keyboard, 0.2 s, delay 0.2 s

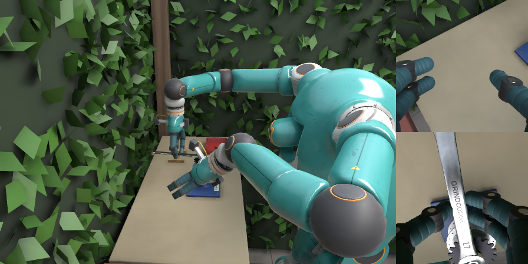R -80 515 1046, 0 100 2, 23 -2 97, 12, tips 0 -17 146, 12 11 146, -12 13 146. L -39 464 745, -55 68 48, 66 0 76, 59, tips 0 39 145, 12 -38 146, -12 -38 147. Base. Camera 652, 0 39 92, 100 1 0

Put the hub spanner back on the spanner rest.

R> d1 w5 e3 x12
